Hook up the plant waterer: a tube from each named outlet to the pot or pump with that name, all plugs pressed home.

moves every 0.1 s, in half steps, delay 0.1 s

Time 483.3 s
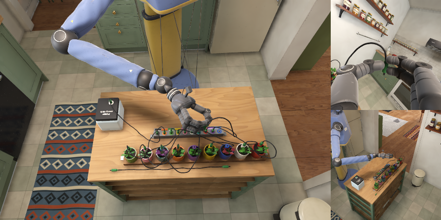C560 R530701343556495417422465449002t500486659i515509660m485512660e382689453

R491626521506534473500e578622509
R491626523509532477500e576618517
R490628525511534479500e580616523
R490624527511534479500e585610526
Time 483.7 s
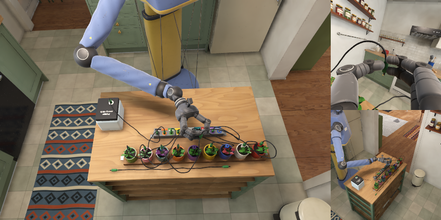C560 R527727346535491407407484467002t500485659i515509660m485512660e396712456

R490626527513534482500e589608531
R493612521512532486500e587596530
R495596518510530489500e583582528
R500570512507524493500e572560522
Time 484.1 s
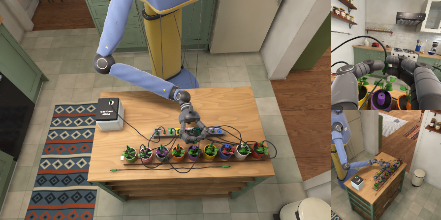C560 R524752350512497401401498488002t500485659i515509660m485512660e413731462

R503548510505518497500e554542516
R503524507
R503508507502504500500
hold
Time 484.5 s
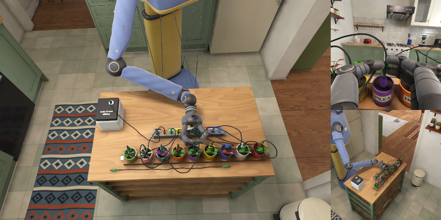C560 R524761351502499400400500498002t500485659i515509660m485512660e420737464

R501498504
hold
hold
hold
R502498502
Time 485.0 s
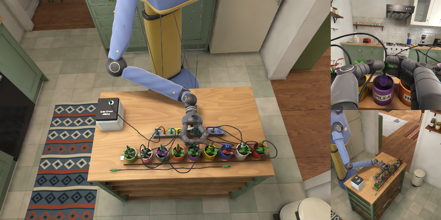C560 R524761351502500400400500498002t500485659i515509660m485512660e421737465

R502500500497500504500
R504504501495500509500e508514511
R504508503495500507500
R501510504e506514513
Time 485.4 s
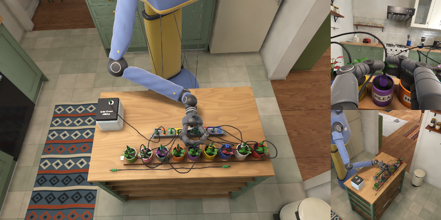C560 R525763350502497400400496499002t500485659i515509660m485512660e422739466

R500506502e503512510
R499508504e503510510
R500506502e503506507
R502506502
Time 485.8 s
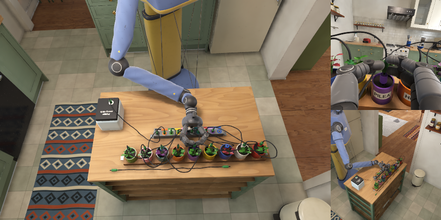C560 R525764350501497400400496499002t500486659i515509660m485512660e423741468

hold
hold
R502498502
hold
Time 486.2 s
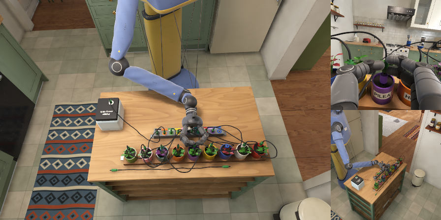C560 R525764350501497400400496499002t500486659i515509660m485512660e423741468

hold
hold
hold
hold
R501516504
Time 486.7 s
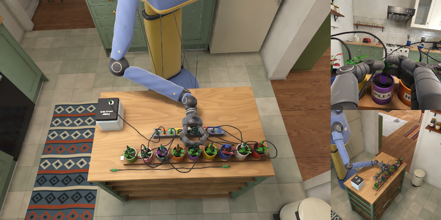C560 R525764350501497400400496499002t500486659i515509660m485512660e423741468

R503530505500502502500
R503532505
R503534505
hold
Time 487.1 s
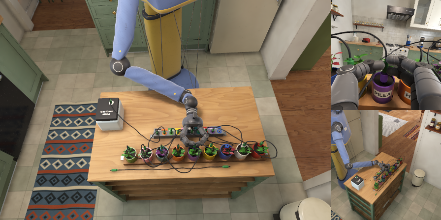C560 R525766350500498400400496500002t500486659i515510660m485512660e425743469

hold
R501514504
R501504504
R501502504
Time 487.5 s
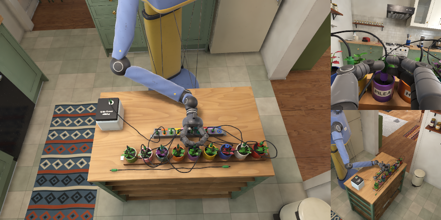C560 R525766350500499400400496500002t500486659i515510660m485512660e424743469

hold
hold
hold
R501494504500500500500
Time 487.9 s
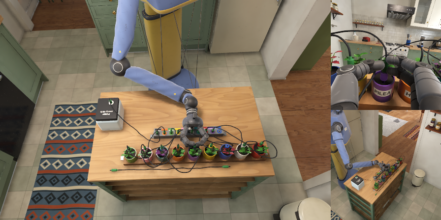C560 R525766350500499400400495500002t500486659i515510660m485512660e424743469

hold
R499496504
hold
hold
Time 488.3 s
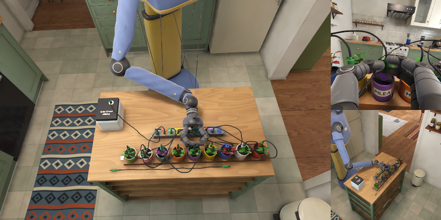C560 R525766350500499400400496500002t500486659i515510660m485512661e424743469

hold
Rt500523483i500481488
R501498504t500518487i500486491m500484490
R501502504496498501500t500505494i500499496m500497496
Rt500493499i500510499m500508499
Rt500491500i500513500m500510500
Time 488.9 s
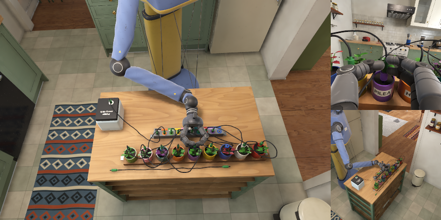C560 R525766350501498400400495499005t500485657i515511659m485514659e424743469

Rt500490501i500514501m500511500
Rt500492501i500507501m500509500
R501500504t500494501i500502500m500506500
hold
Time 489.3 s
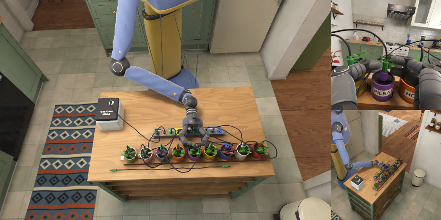C560 R525767350501499400400495499026t500475658i515523660m485524659e424743470

Rt500498501m500501501
Rt500500501m500500501
Rt500502500m500498500
R501500506m500498500
Rt500502500m500497500
